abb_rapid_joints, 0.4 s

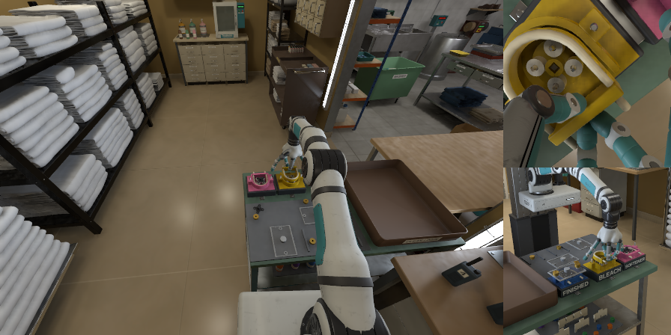R joints 3 65 46 1 74 2, 770 -33 951, -8 1 -100, 99 -8 -8, 9, tips 0 -15 146, 90 -29 144, 6 8 147, -7 10 146, -100 -33 140. Torso joints 723. Base. Camera 27 185 1673, 72 -2 -70, -2 -100 0
MoveAbsJ [2.9,64.6,45.7,0.6,74.3,1.5], vmax, fine, tool0;
g_MoveTo 9.0;
Set_thumb [0.0,-14.8,146.2];
Set_index [89.7,-29.1,144.5];
Set_middle [5.8,8.3,147.0];
Set_ring [-7.4,10.2,146.1];
Set_little [-99.7,-32.6,140.1];
Set_torso [723.4];
Set_base [0.0,0.0,0.0];

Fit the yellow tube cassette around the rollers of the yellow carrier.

MoveAbsJ [3.4,65.6,44.4,2.3,75.2,-1.6], vmax, fine, tool0;
g_MoveTo 0.0;
Set_thumb [0.0,-6.2,141.4];
Set_index [89.3,-29.1,144.7];
Set_middle [0.9,1.5,142.3];
Set_ring [-3.3,4.4,142.6];
Set_little [-99.5,-32.3,140.7];
Set_base [0.1,0.1,0.0];
